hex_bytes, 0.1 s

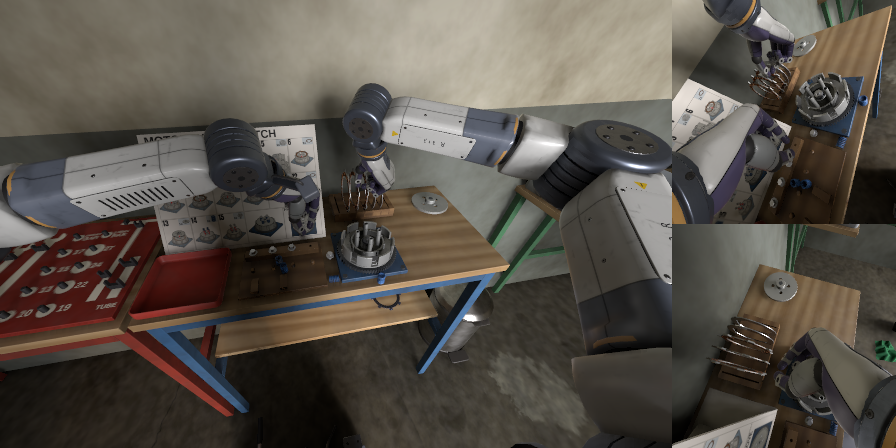R 68 318 520, -42 83 37, 90 42 10, 0, tips 16 36 122, 17 54 123, 6 43 72, -10 40 64, -21 39 58. L -64 328 372, 0 100 1, -53 0 -85, 2, tips 15 -34 125, 16 -59 125, 7 -44 75, -10 -40 66, -21 -39 60. Base. Camera 1306, 0 65 76, 100 0 0

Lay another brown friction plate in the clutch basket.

8A97AA82E6D97B7756FB480782D7E78057C47F68007FF7F38008008007FC8007F2800800800800800800FA1800800800800800800800800800800800800800800800800800800
